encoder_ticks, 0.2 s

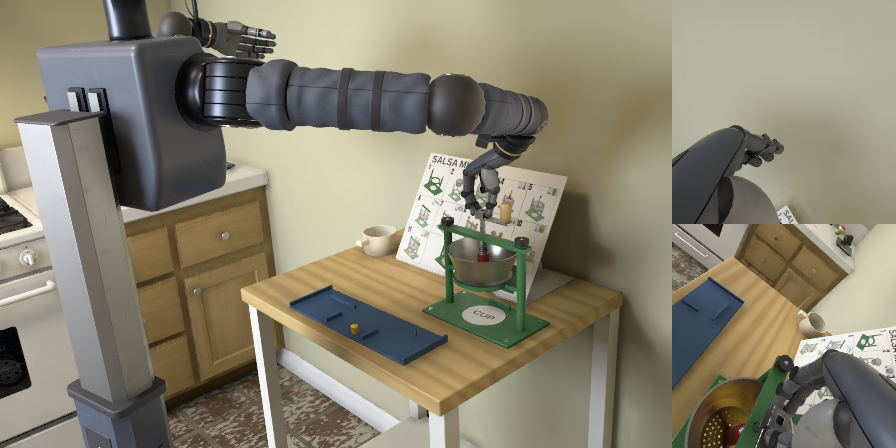R joints 75 68 -89 73 124 -67 -80, 520 -419 250, -2 -3 -100, 28 96 -3, 16, tips 15 31 124, 24 62 125, 6 62 125, -10 43 56, -22 41 51. L joints 56 38 -27 139 32 -91 133, 516 115 610, 59 -79 -19, -77 -62 16, 96, tips 15 12 123, 21 -106 124, 4 -106 125, -13 -107 122, -28 -104 102. Torso joints 917. Base. Camera -670 -989 693, 74 59 -33, 60 -80 -8
2905,2822,1036,2877,3461,1282,1138,16,15,31,124,24,62,125,6,62,125,-10,43,56,-22,41,51,2689,2475,1737,3625,2413,1017,3566,96,15,12,123,21,-106,124,4,-106,125,-13,-107,122,-28,-104,102,917,0,0,2048

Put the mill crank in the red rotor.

2904,2821,1036,2877,3460,1284,1139,2,17,58,113,21,49,121,6,49,120,-10,43,55,-21,41,51,2689,2475,1737,3625,2413,1017,3566,96,15,12,123,21,-106,124,4,-106,125,-13,-107,122,-28,-104,102,917,0,0,2048
